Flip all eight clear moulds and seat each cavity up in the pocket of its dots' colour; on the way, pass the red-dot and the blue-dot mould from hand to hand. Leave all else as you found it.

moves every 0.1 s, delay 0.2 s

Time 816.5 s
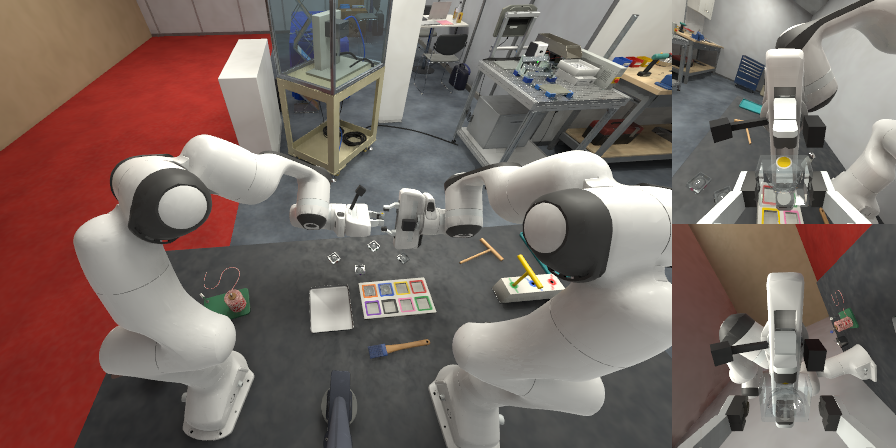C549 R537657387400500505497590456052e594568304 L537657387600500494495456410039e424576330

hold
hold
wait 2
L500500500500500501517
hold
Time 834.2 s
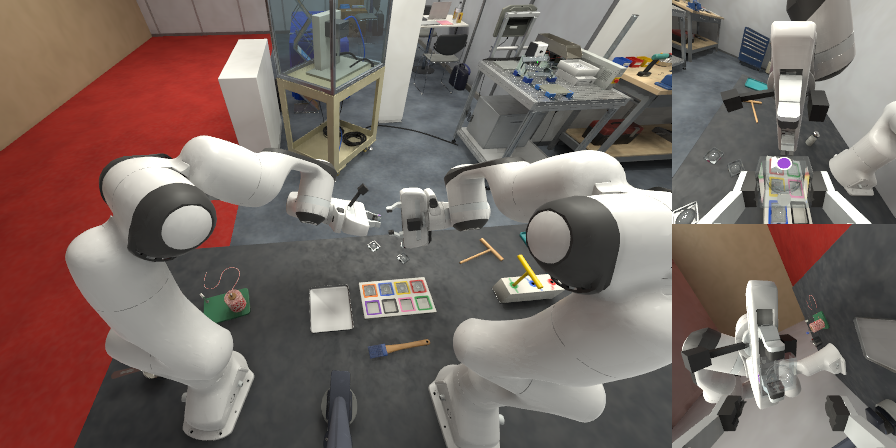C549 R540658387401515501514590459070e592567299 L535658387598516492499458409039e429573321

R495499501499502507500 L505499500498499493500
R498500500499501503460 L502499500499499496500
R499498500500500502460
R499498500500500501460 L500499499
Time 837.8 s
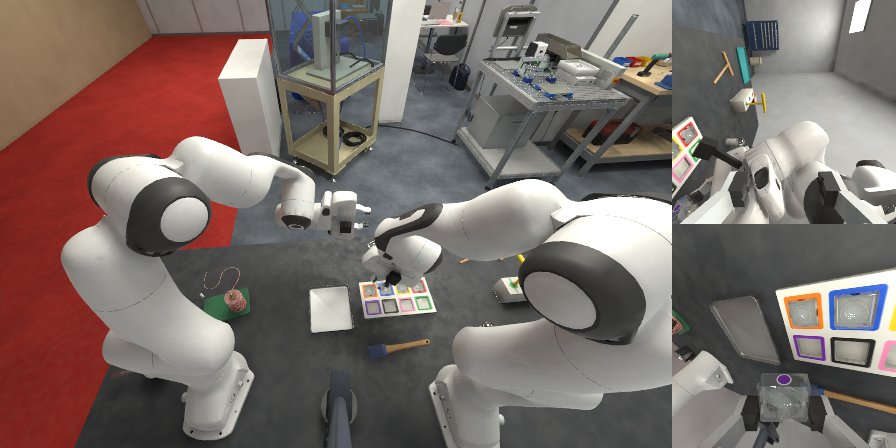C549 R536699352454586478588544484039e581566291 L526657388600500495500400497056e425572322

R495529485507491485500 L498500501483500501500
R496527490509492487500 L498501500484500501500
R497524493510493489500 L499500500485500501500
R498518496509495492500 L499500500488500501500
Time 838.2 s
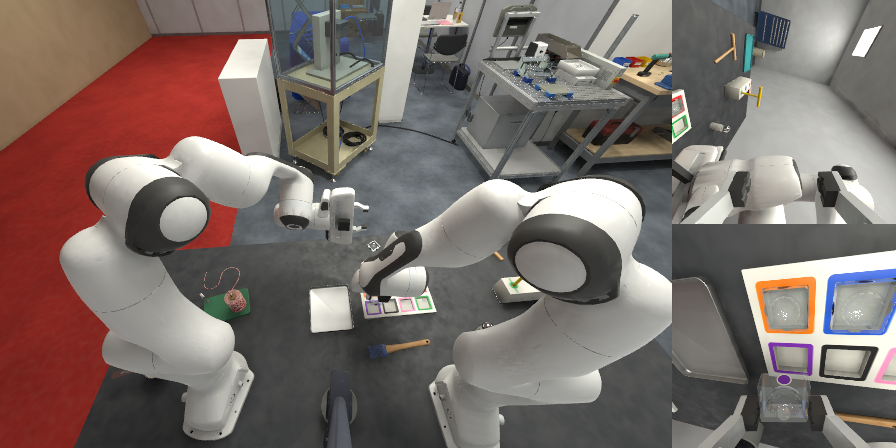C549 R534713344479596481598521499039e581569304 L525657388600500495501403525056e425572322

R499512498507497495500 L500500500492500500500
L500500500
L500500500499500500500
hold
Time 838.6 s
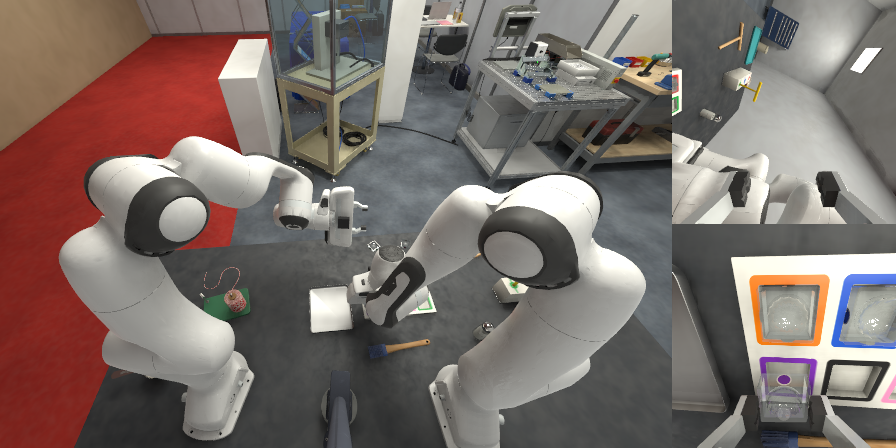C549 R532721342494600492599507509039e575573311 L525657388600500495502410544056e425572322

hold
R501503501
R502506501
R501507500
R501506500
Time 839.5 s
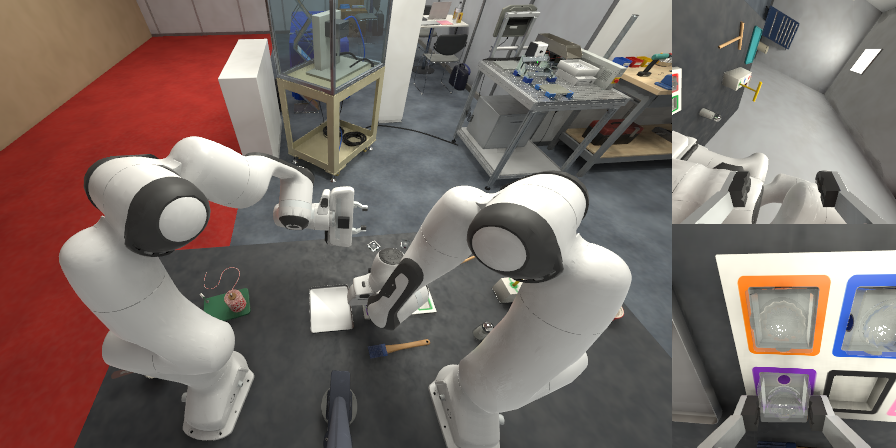C549 R533724343494600493599507509039e573575314 L525657388600500495502410544056e425572322

R500504499505500496500
R499503499504500497500
hold
R500501500501500499500
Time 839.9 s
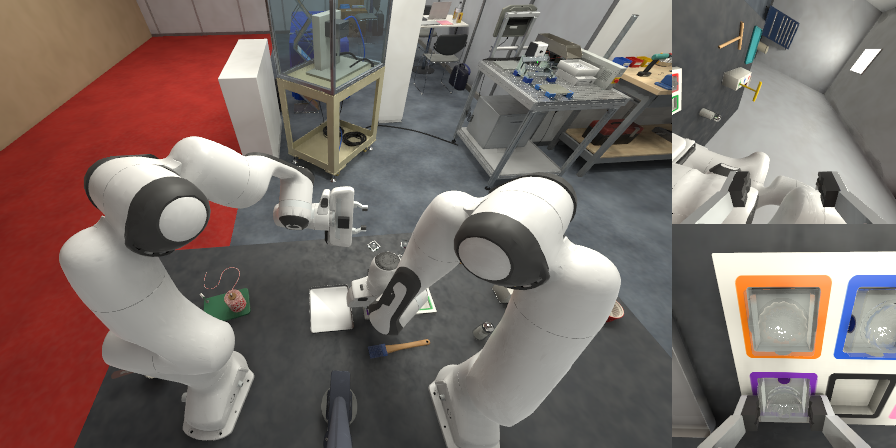C549 R533725343498600497600503509039e567576312 L525657388600500495502410544056e425572322

hold
hold
R500501500500500500510
hold
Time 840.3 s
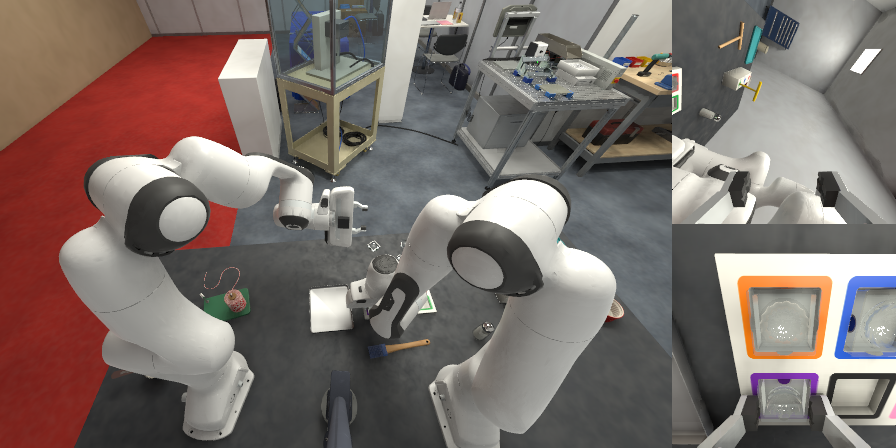C549 R533726343500600500600500510039e565576310 L525657388600500495502410544056e425572322

hold
hold
R500499500
R501493501500498500500
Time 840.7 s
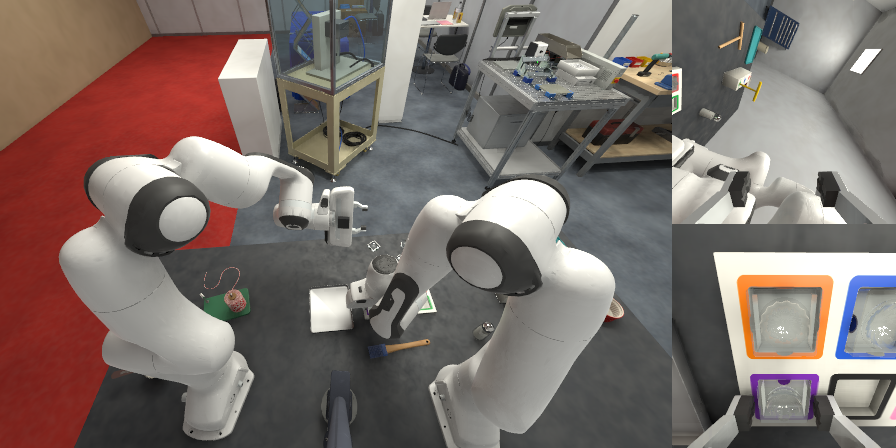C549 R533726343500600500600500510049e564576310 L525657388600500495502410544056e425572322

R502486503500496500500
R505480508500495500500
R510478514500493500500
R514478521500492500500
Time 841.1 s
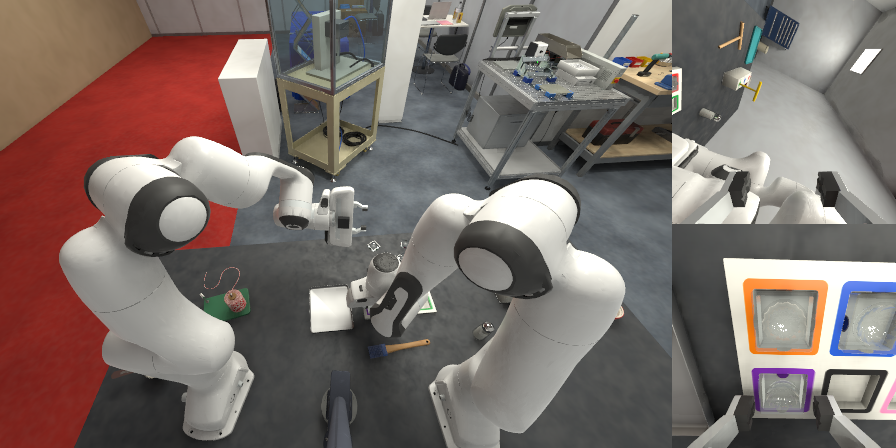C549 R533723343500600500599500513049e567574308 L525657388600500495502410544056e425572322

R518481526499492500507
R521484531499492500500
R523488534500493500500
R525491537500493500500
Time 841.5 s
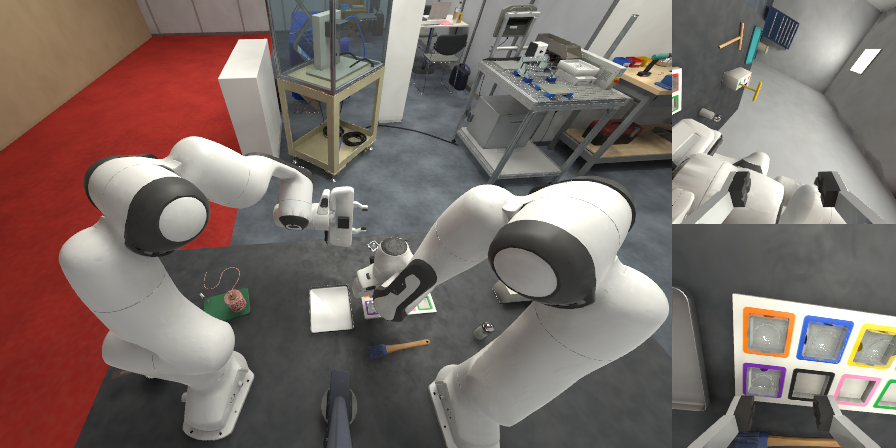C549 R539714352500600500597500524049e577569303 L525657388600500495502410544056e425572322

R527495539500493499500
R528498540500493499500
R527501539501492500500
R526504538501492500500
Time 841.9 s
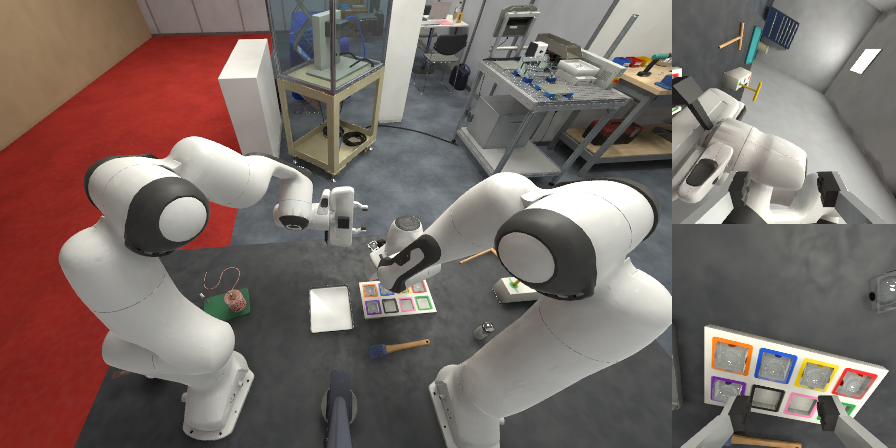C549 R550710368500600500593500536056e581569305 L525657388600500495502410544056e425572322

R524507536500493500500
R522511532500493500500
R520514527501493499500
R515517522501493499500
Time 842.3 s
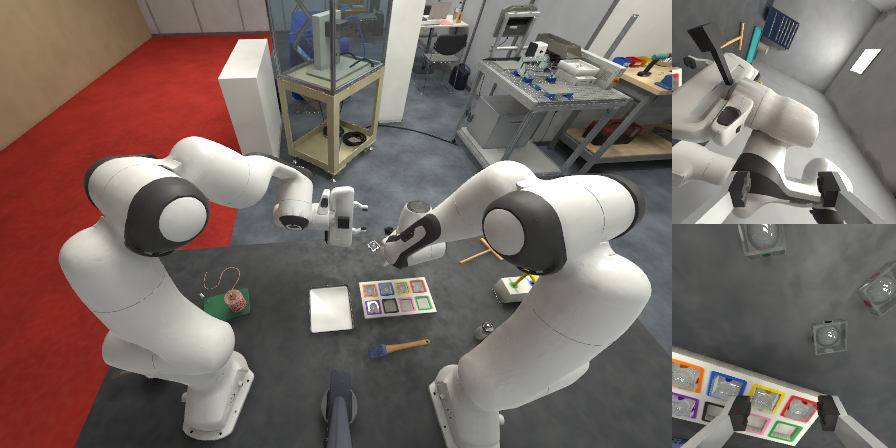C549 R562711385500600499588501547056e582573314 L525657388600500495502410544056e425572322

R511519517501493500500
R506518510501494500500
R503513504501496500500
R500507501
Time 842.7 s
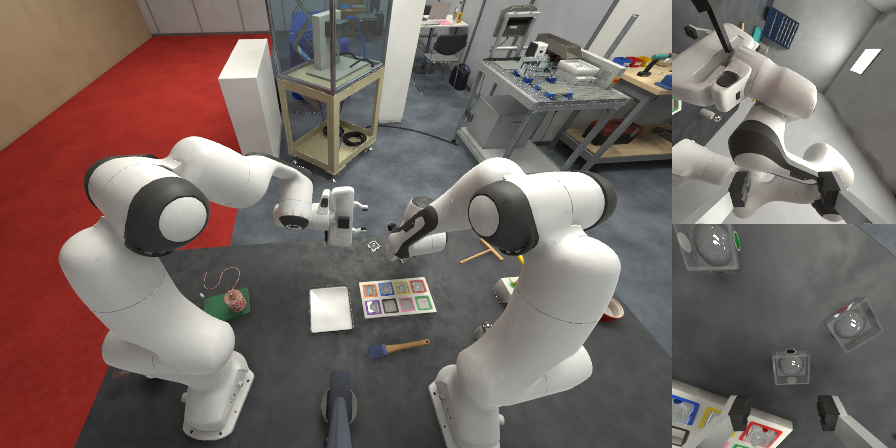C549 R569719395500600499582500557056e584579325 L525657388600500495502410544056e425572322

R500502500500499500500
hold
hold
R500504500
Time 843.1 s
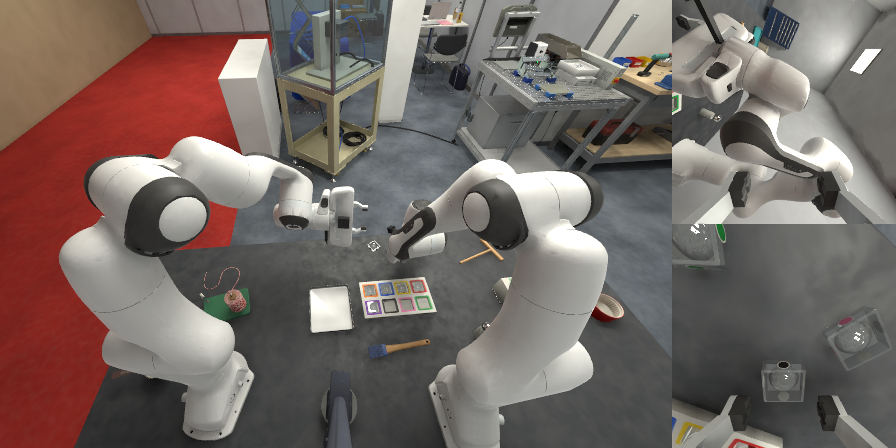C549 R570722396500600500579500561056e584581328 L525657388600500495502410544056e425572322

R499507501
R500510501500499500500
R500510501
R500510499
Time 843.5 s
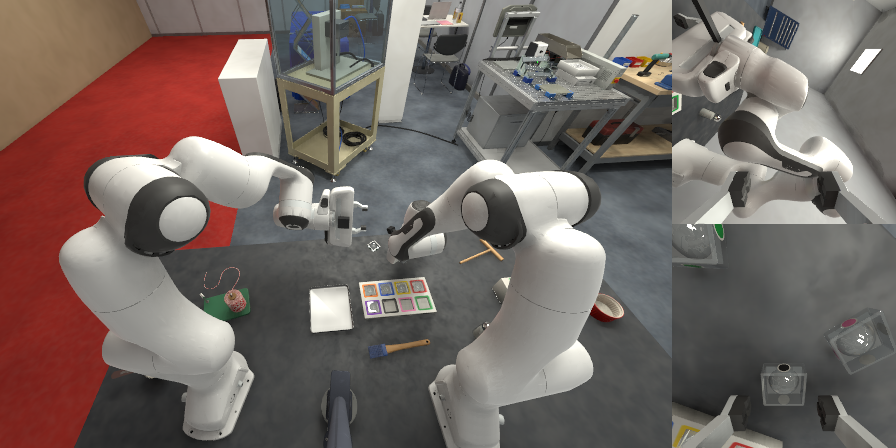C549 R570724396500600500579500561056e583582329 L525657388600500495502410544056e425572322

R500508500501500500460
R500506500500500500460
R500503500500500500460
R500501500500500500460
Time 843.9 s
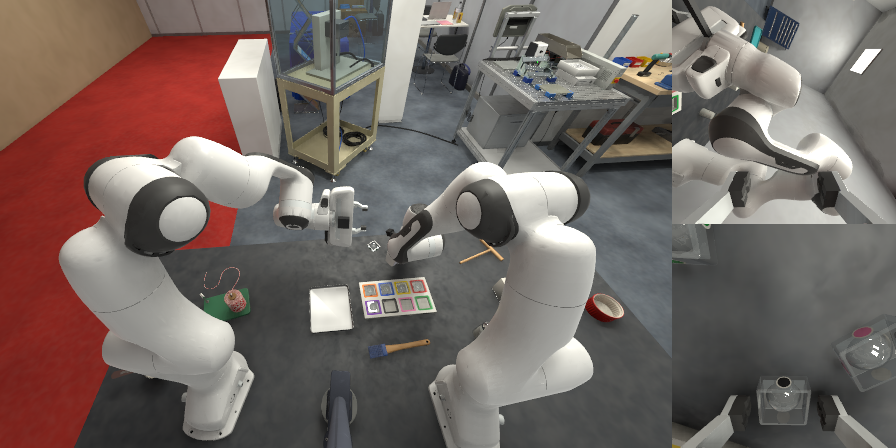C549 R570728396500600500579500562056e583585333 L525657388600500495502410544056e425572322

R500501499500500500460
hold
hold
hold
hold
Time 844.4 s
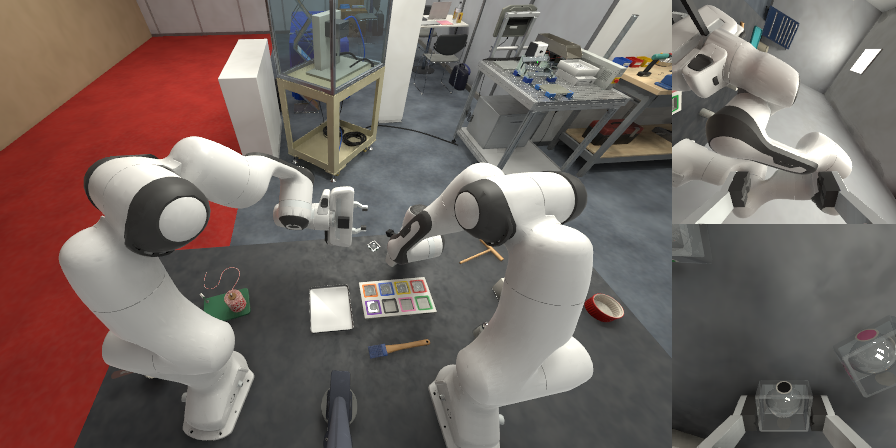C549 R570729396500600500579500562039e583585333 L525657388600500495502410544056e425572322

R500495499498500504500
R499488499496499508500 L501500500
R499479500495498512500 L502500500
R498472498494498516500 L503500500
R498466498496498519500 L505500500
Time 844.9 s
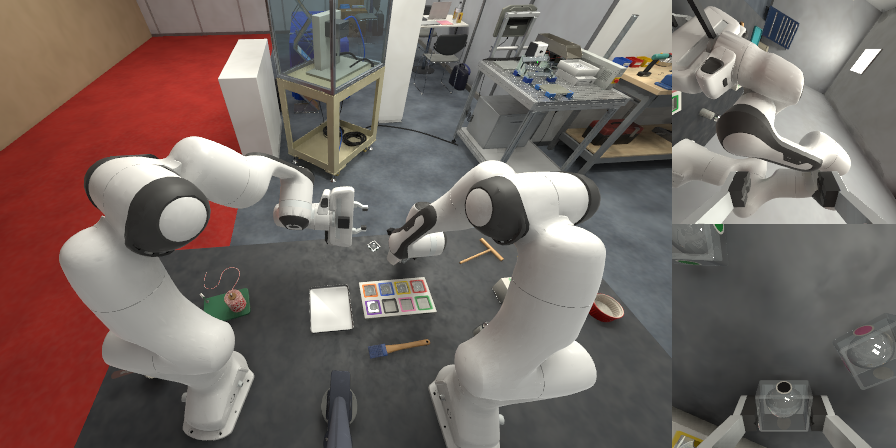C549 R569725396493600496578508563039e587584332 L525657388600500495502410544056e425572322

R496465497498499520500 L507500499500500500514
R496464497501499520500 L509500499
R496463497503499520500 L510499500
R496462496504500520500 L510500500
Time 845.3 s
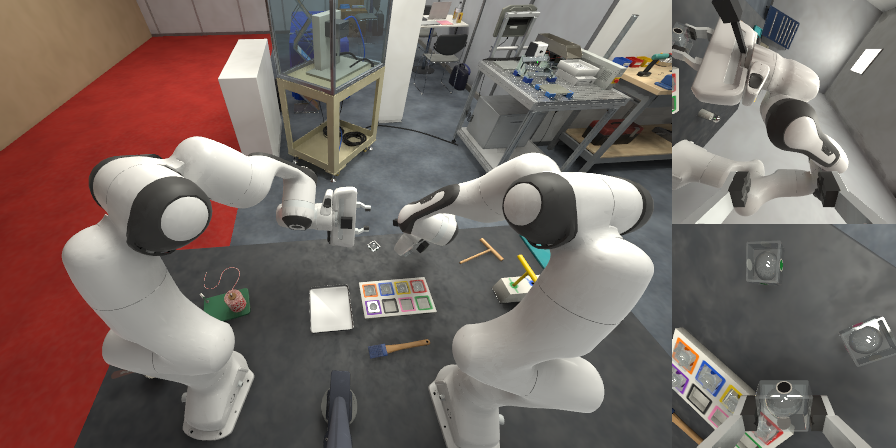C549 R568711394466594491571531564039e598578324 L527657388600500495502410544056e425573323

R495461495505500519500 L511500499
R494461496506499519500 L512500498
R493462496507499519500 L513499499
R493463495507499519500 L514500500
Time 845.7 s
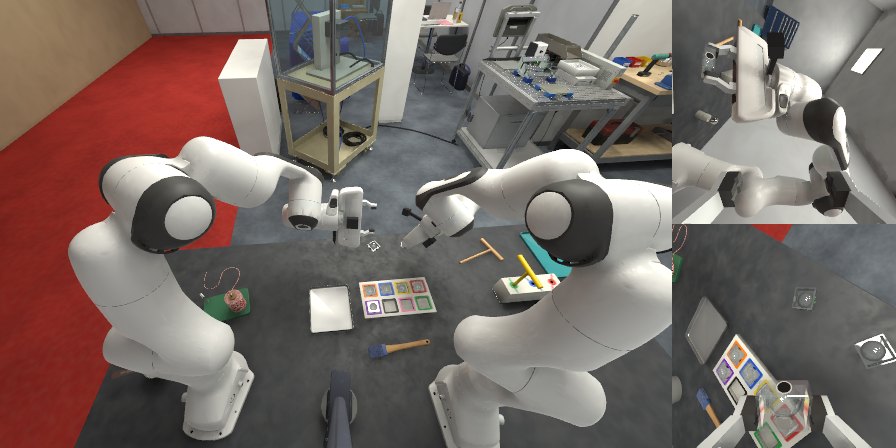C549 R566695392441581498559545567039e599571312 L532657388600500494502410544070e427574325

R493463495508499518500 L514500499
R493464495508499518500 L514500499
R492466495509498518500 L514500499
R492469496509498518500 L514501499
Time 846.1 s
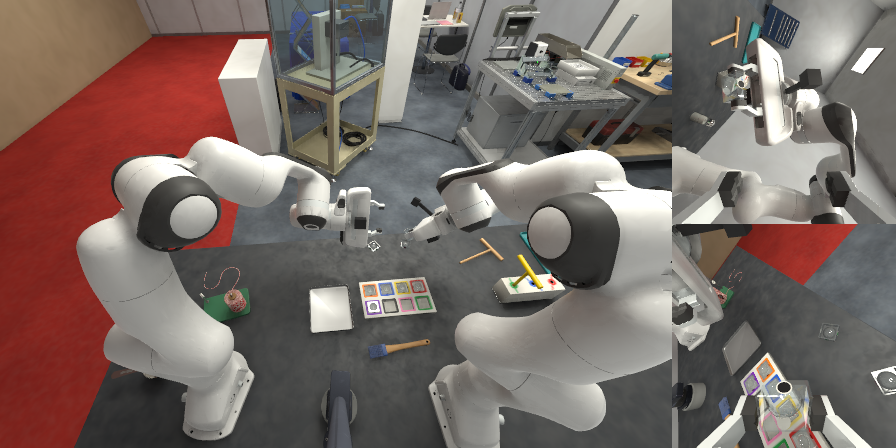C549 R562679390422562505545551573039e594567301 L538657387600500494502410544070e429575327

R491471496509498518500 L513500499
R490474496508497518500 L513500499
R489477497508497518500 L513500499
R488481498508497519500 L512501499
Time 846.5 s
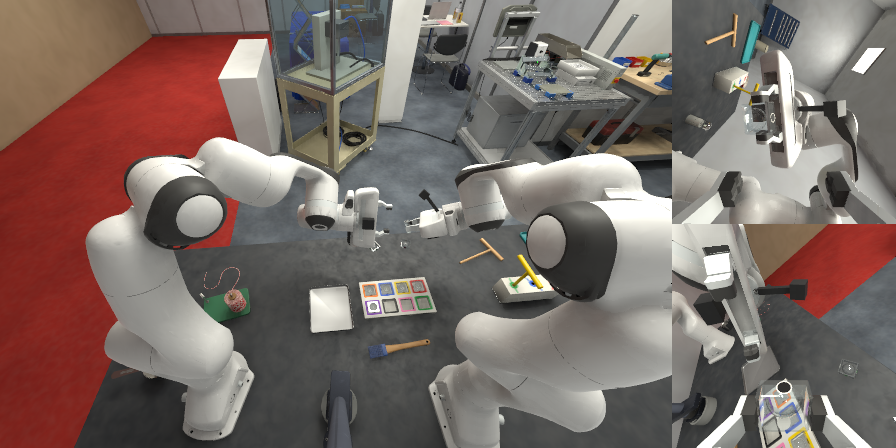C549 R559667388410542509532550580039e591566295 L544657387600500494502410544070e431577329

R488484498507497518500 L511499500
R489489498506497517500 L508500500
R491493499505497514500 L506500500
R494497500503498510500 L504499500
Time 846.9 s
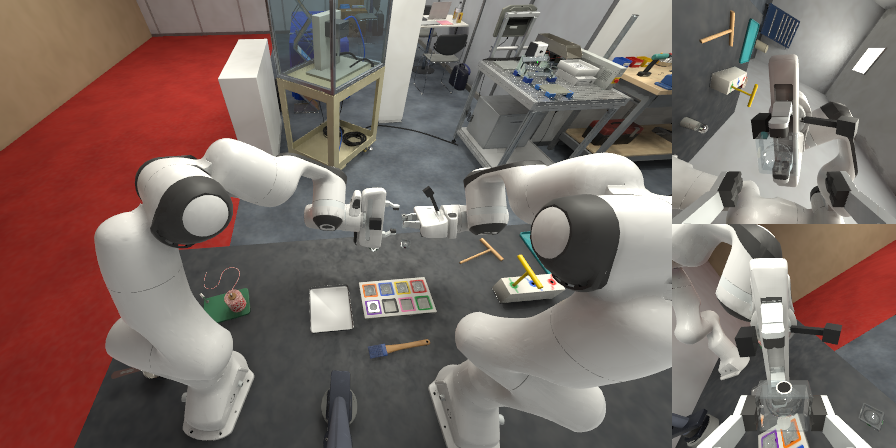C549 R553658387401513508513546588039e594566298 L550657387600500494502410544070e433578331

R496498501501499506500 L503499499500500500460
R498498500 L501499500500500500460
L500499500500500500460
R500499500 L500499500500500500460
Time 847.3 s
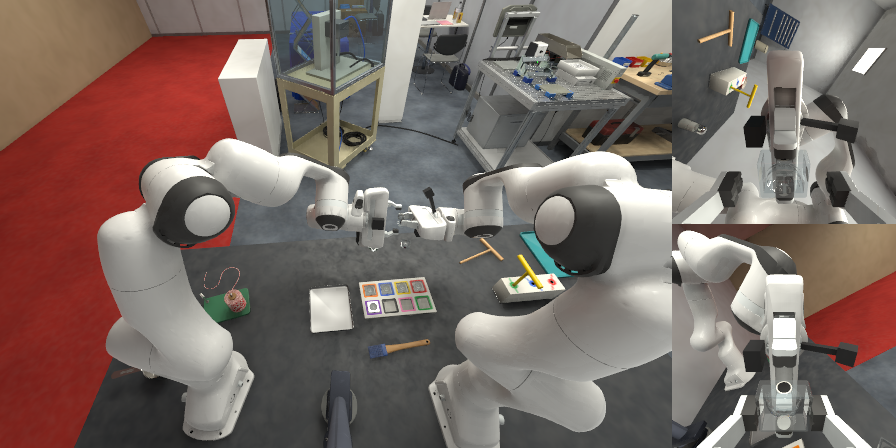C549 R551657387400500505505544590039e598568303 L551657387600500495502410544064e433579331

L500499500500500500460
L500500500500500500490
L500500500500500500490
L500500500500500500490
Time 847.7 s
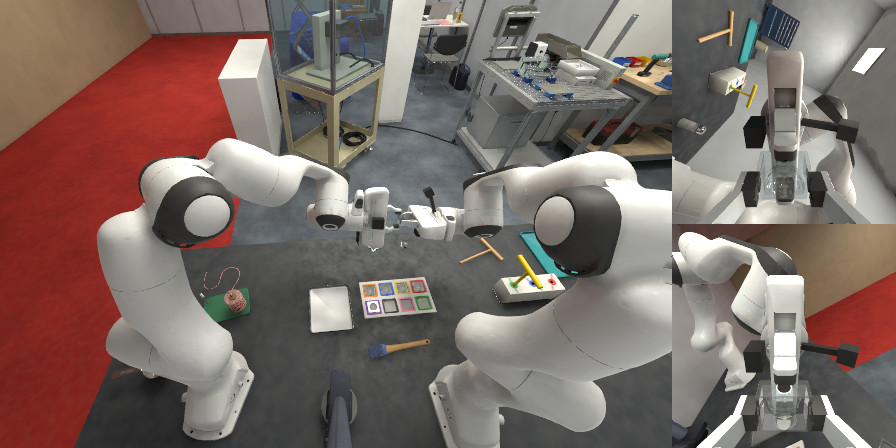C549 R551656387400500505505544590039e598568303 L551657387600500495502410544039e433579331

hold
hold
hold
hold
R500500500500500500517
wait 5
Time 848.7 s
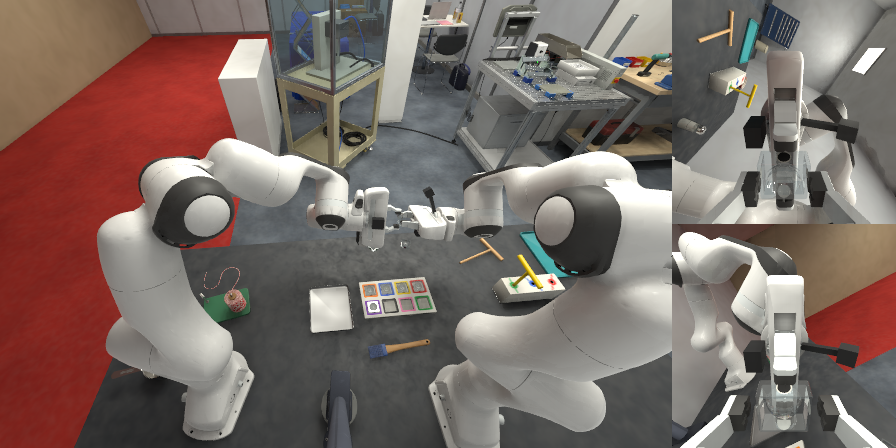C549 R551656387400500505505544590056e598568303 L551657387600500495502410544039e433579331

R502500500500500498500 L498501499501500502500
R505501500501500494500 L495501499501501506500
R509504501501499489500 L493503497502502510500
R512508503500498485500 L491508494503503514500
R514512506500498482500 L492512490503503517500
R514516508500498481500 L493515488503503518500
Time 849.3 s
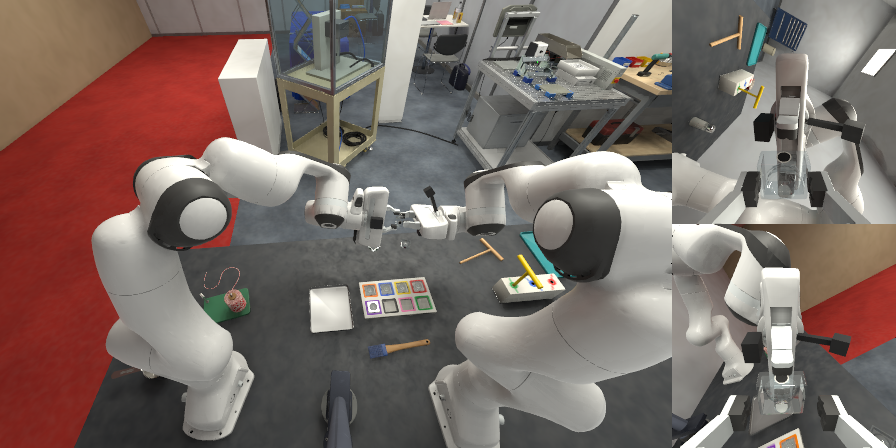C549 R553657387400509505508543590056e596567301 L549657386599508493511410542039e433577328

R513520510500498481500 L495519484503503518500
R513524512500498481500 L496523481503503517500
R513526514500498480500 L498526478503503517500
R512528514500497480500 L500528477503503518500
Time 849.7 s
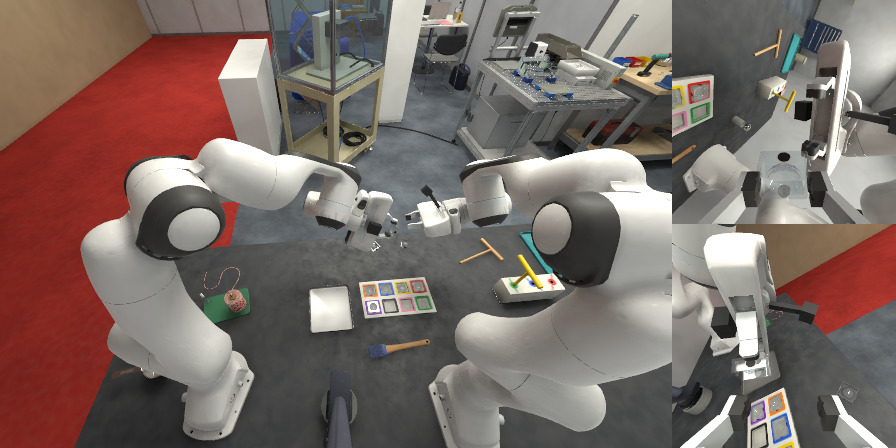C549 R559664390406535502516540590056e595567300 L546664381593534489536414537039e434574323

R511531515500497481500 L501530475503503518500
R511533516500498481500 L502532473503503518500
R510534516500498481500 L503534473503503517500
R509535517500498480500 L504535473503503517500
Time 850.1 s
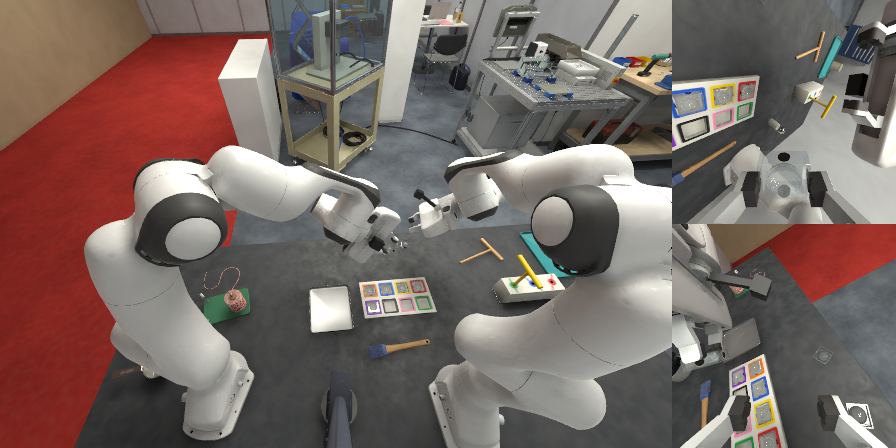C549 R565676397420560498523534591056e598569306 L545676371581558487559425531039e437575321

R509537516500498480500 L504536473503503518500
R508536516501497481500 L504535473503503518500
R507536515501497481500 L504535475504503517500
R506536514501497480500 L504535477504504516500
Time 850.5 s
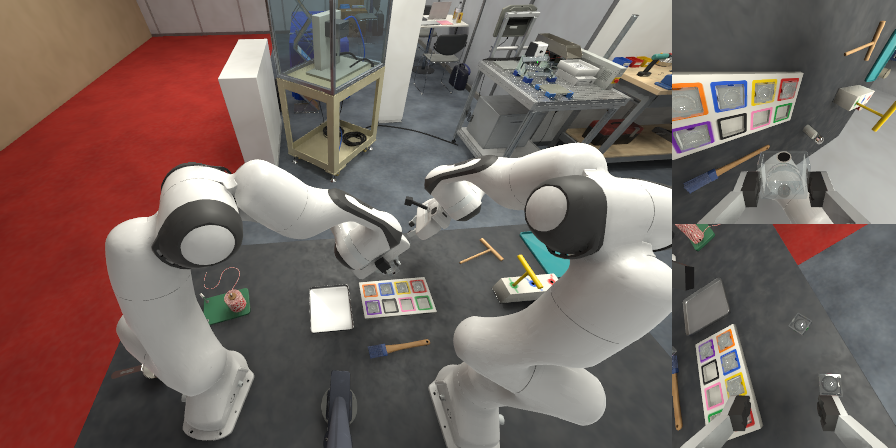C549 R569692404441581495529527592056e602574316 L547691359561578486578443525039e445578321

R506535512502497480500 L504534479504504517500
R506534511503498481500 L503533482504503517500
R505532509503498481500 L503531484505504516500
R503530507504497481500 L501530488505504516500
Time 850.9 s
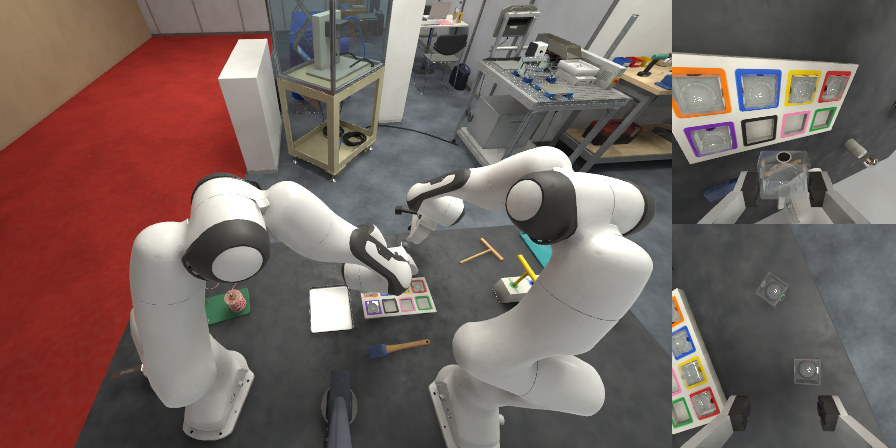C549 R573707410466594494530517594056e601580327 L548706349538592487592465518039e456583318

R502525504504498483500 L500524492505503515500
R501518502503499486500 L499517497504502512500
R501510501502499491500 L500510499503502507500
hold
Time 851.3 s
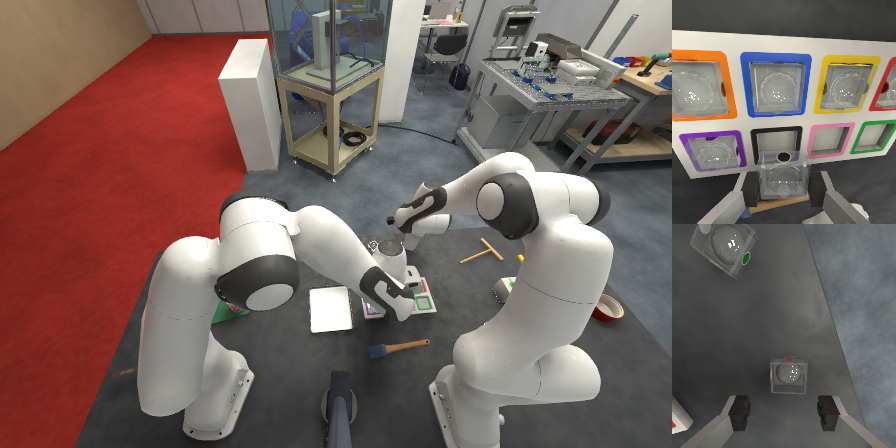C549 R574720414492600498530504595056e593586335 L549719344514599491598487512039e468589311

R501502499
hold
hold
hold
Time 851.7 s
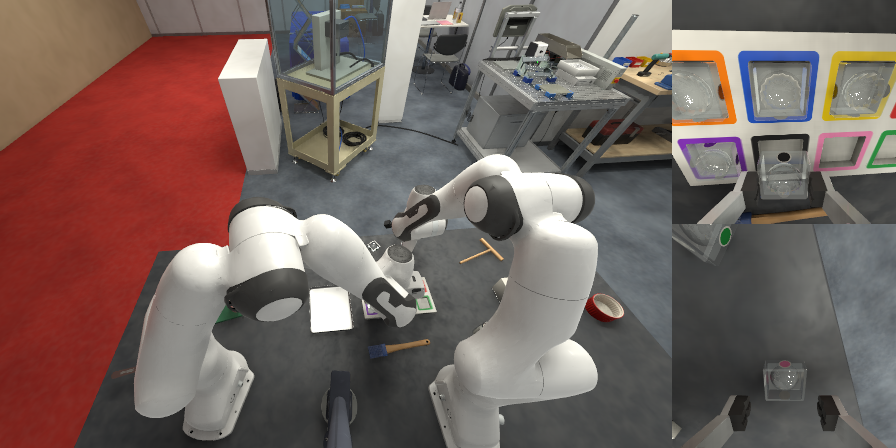C549 R575722414500600500530500596056e589587336 L549721344508600494599493509039e470591309

R500503501 L499503501
R500507501 L499506501
R500510500 L499506501
R500511500 L500504501
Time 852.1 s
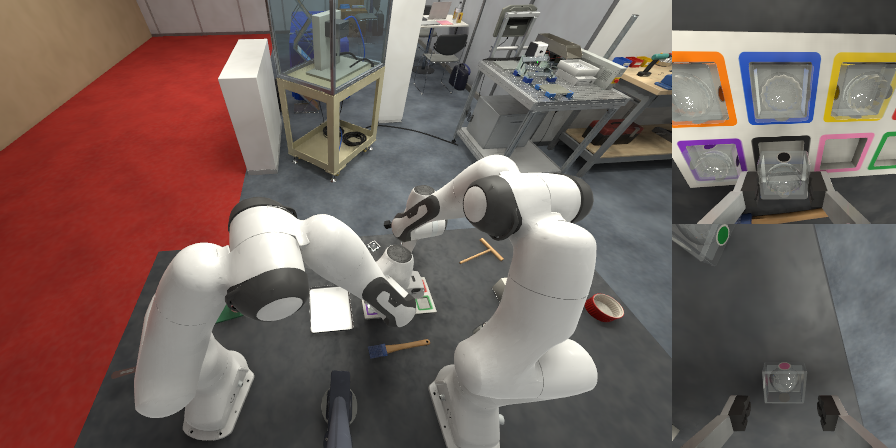C549 R575723414500600500529500596056e589588337 L549722344508600494599493509039e470591309

R500510500 L500503501
R501508500500500500460 L499503501501500501500
R500505501501500500460 L499503500503500503500
R500504500500500500460 L500504499504500505500
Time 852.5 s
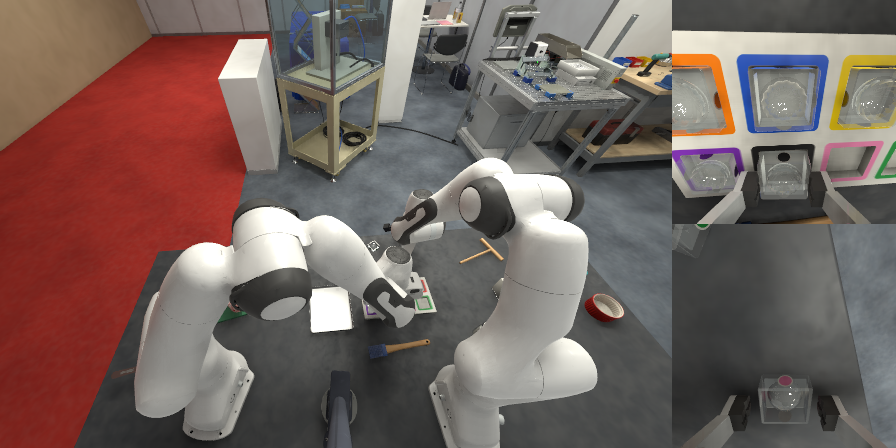C549 R575728414500600500529501596056e589591339 L548724344507600494599493510039e471593310

R500501500500500500460 L501504499504500505500
R500500500500500500490 L501503500503500504500
R500500500500500500490
R500500500500500500490 L500501500
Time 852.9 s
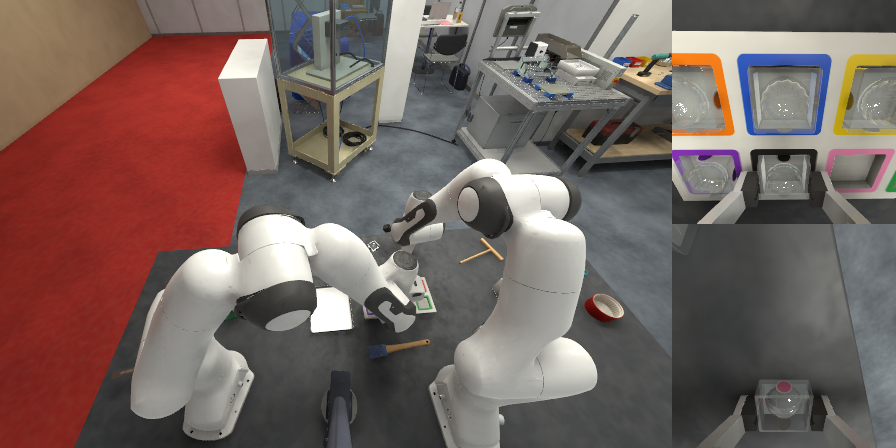C549 R575729414500600500529500596040e589592340 L549726344501600499600499509039e474594307

hold
hold
L500500500
hold
hold
L500500500500500500510
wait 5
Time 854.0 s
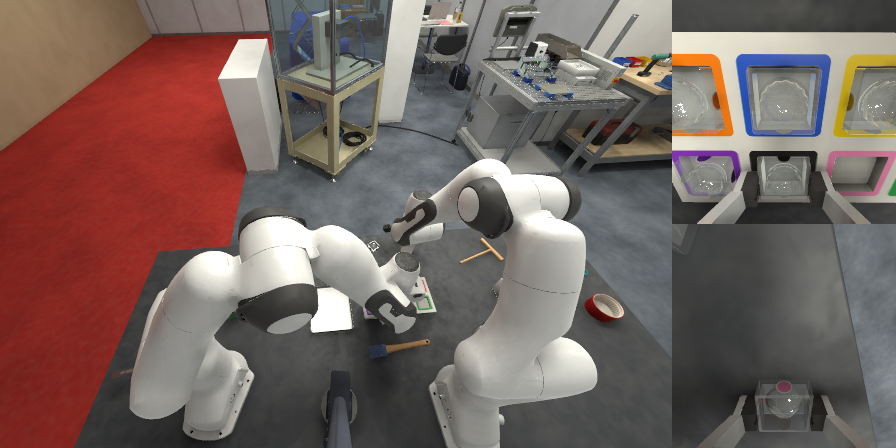C549 R575729414500600500529500596040e589592340 L549726344500600500600500509039e474595306

R500497500499500502500 L500497500498500499500
R499491499498501505500 L500492500495498499500
R499483498496502509500 L500483502492496496500
R497476496495502514500 L500475504490495490500
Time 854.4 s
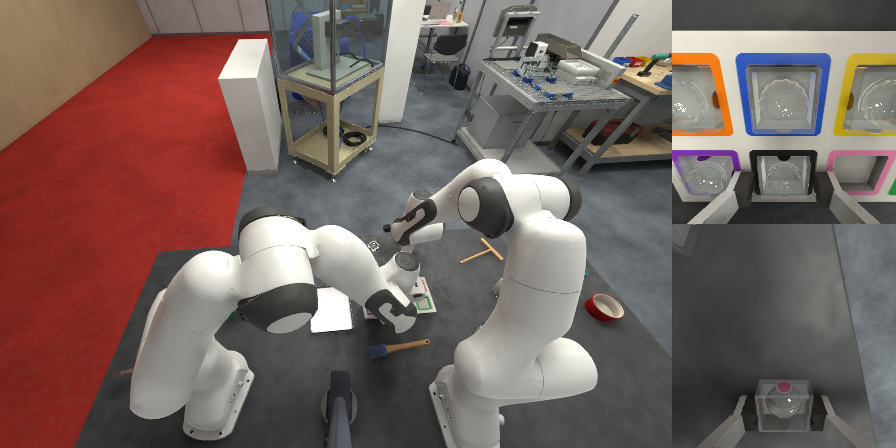C549 R575728414499600499529501596040e589591340 L549726344500600499600500509049e474595306

R496470494495502517500 L498470509490494486500
R495467492495503518500 L498468512492494484500
R495465489495503519500 L498467516495494483521
R494464488496503519500 L497466518496494482500
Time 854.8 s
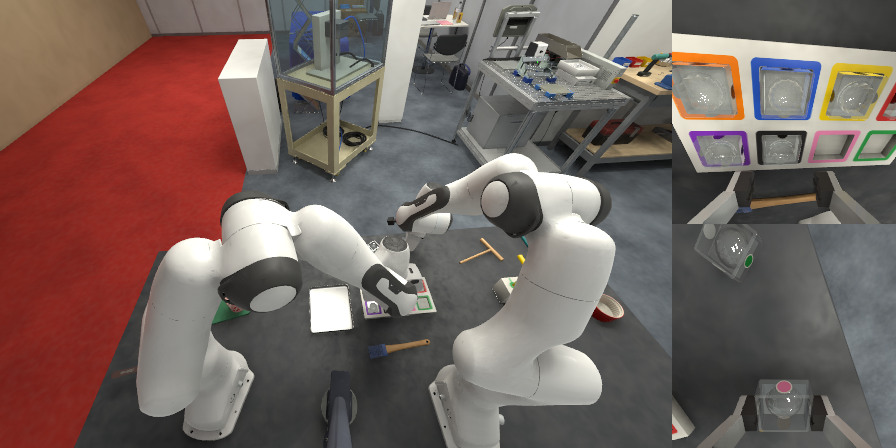C549 R574720413484599494531510595040e598586335 L548718346511599488598491516049e466588312

R493463487498504519500 L497465520497495482500
R492462485498504519500 L497464523498495482500
R492462485499504519500 L497464524498496482500e477488502
R490462484499503520500 L496465525498496482500
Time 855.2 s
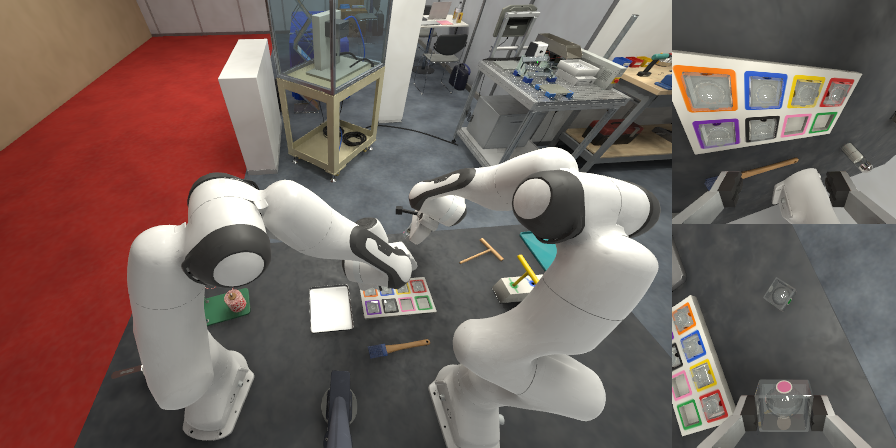C549 R571703407455589491531525592040e605579325 L547701354541590484589464526070e454581317

R490463483500503520500 L497465525498496481500
R490464484501503519500 L497465526498497481500
R489465484501503519500 L499466526499497482500
R488466484501503519500 L499468526499497482500
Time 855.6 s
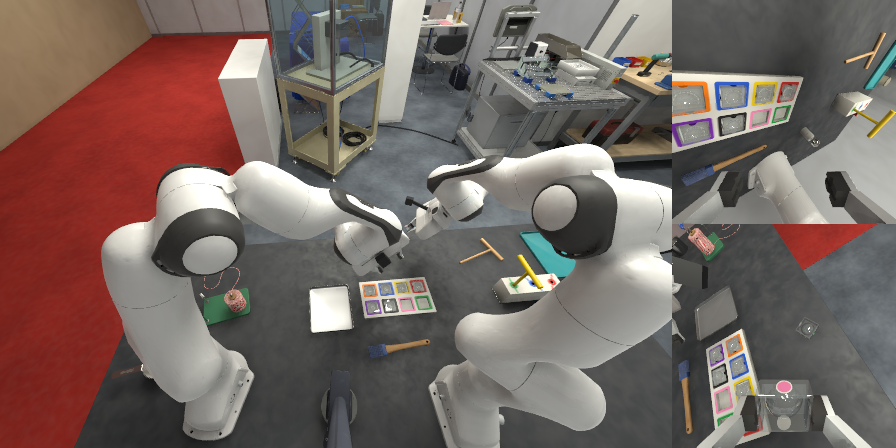C549 R567687400432573494527533590040e603572313 L546685365566574486574441533070e444576318

R488468485501502519500 L500470524498497481500
R488471486501502519500 L500472523498497481500
R488473487501502519500 L502475521498498481500
R487476488501502520500 L503478519498498481500
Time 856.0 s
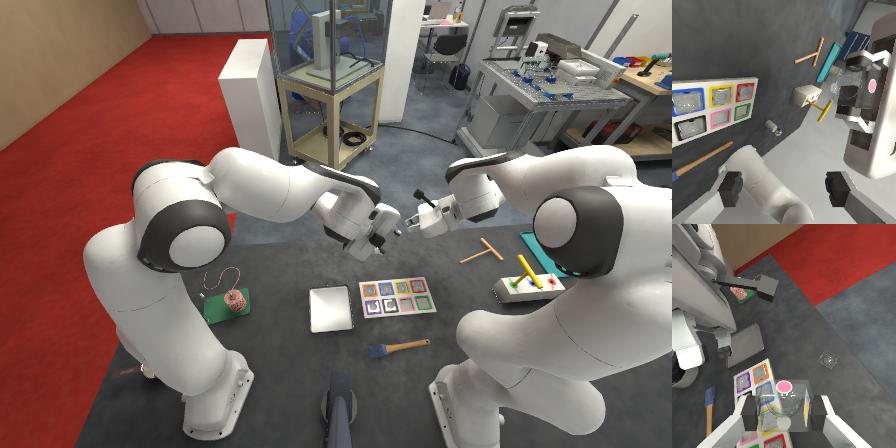C549 R562672394414552499522538590040e597568303 L545671376584552489553423537070e438574318

R487479490501502520500 L505481516498497481500
R486483492500502519500 L507484513498497481500
R487487494500502518500 L508489509498498482500
R489492496500502516500 L508494506497499485500
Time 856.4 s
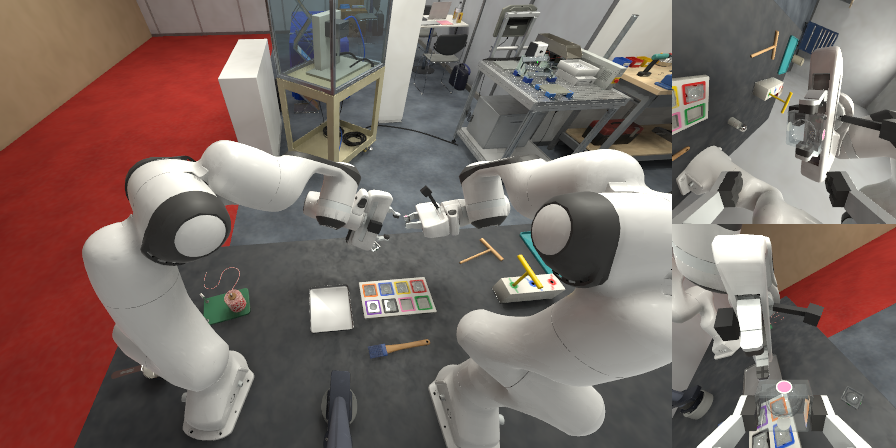C549 R556661388403526503514541590040e595567299 L547661384596526492527412540070e436575322

R492495498500501512500 L507496503498499489500
R494498499500500508500 L504498501499499493500
R497499500500500504500 L503499499499499496460
R499499500 L501499500499500498460
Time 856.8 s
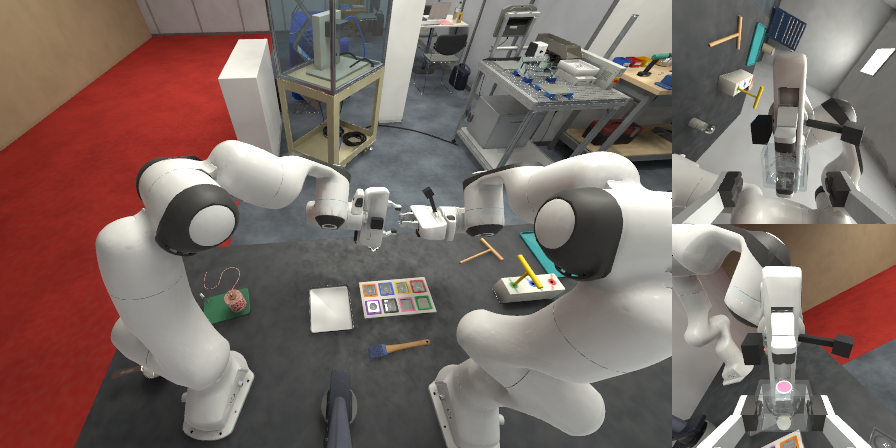C549 R551657386400504505506543590040e598568302 L550657387600504494506410543070e436578327

R500498500 L500499500500500500460
L500500500500500500460
L501500499500500500460
L500500499500500500490
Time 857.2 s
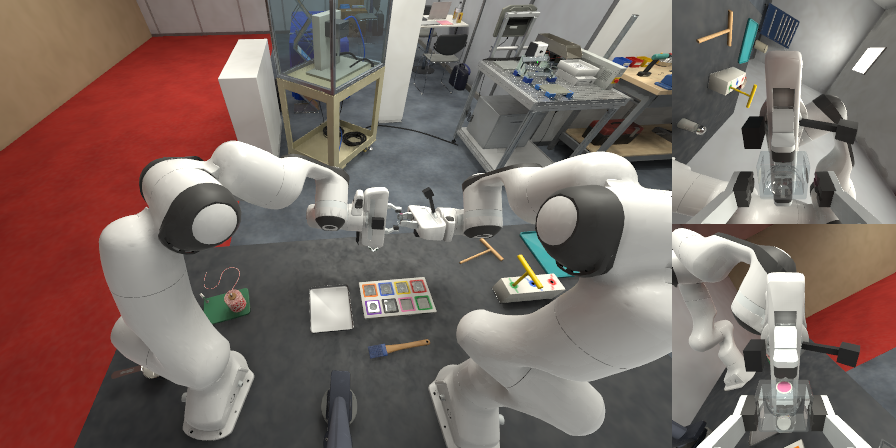C549 R550657387400500505505543590040e599568303 L551657387600500495502410544043e436578328

L500500499500500500490
L500500499500500500490
hold
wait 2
R500500501500501500517
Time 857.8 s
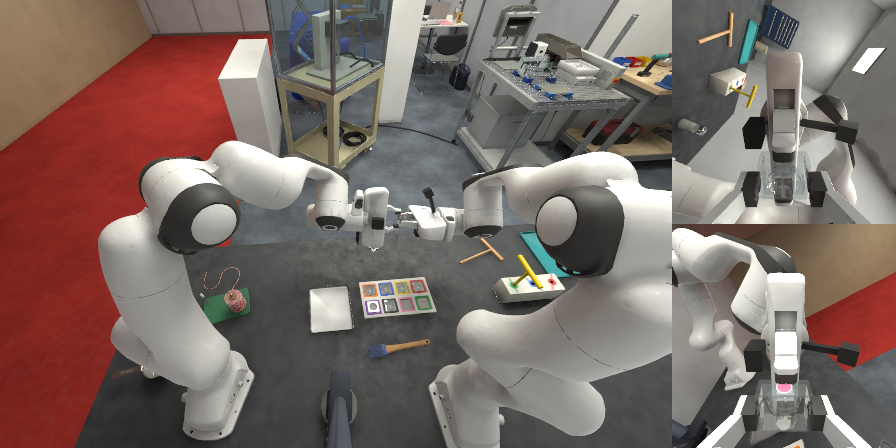C549 R550657386400500505504543590040e599568303 L551657387600500495502410543039e436578328

hold
L501500500
hold
R502501500499500498500 L498500500500501502500
R505502502498501495500 L495501498501501506500
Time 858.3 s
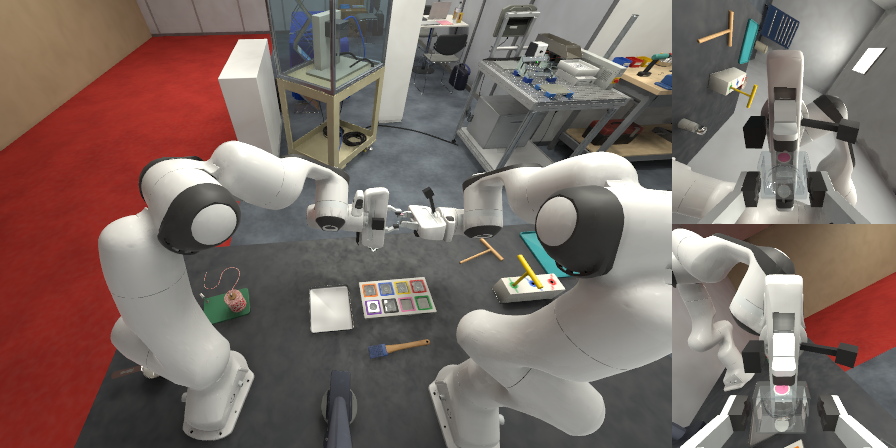C549 R550656387400500506505543590057e598568303 L551657387600500495502410543039e436578328

R507504508497502490500 L493504492502502510500
R508508515496503485500 L493508482502503514500
R508511525495505482500 L494512470503504516500
R507515535494506482500 L500516456504506517490
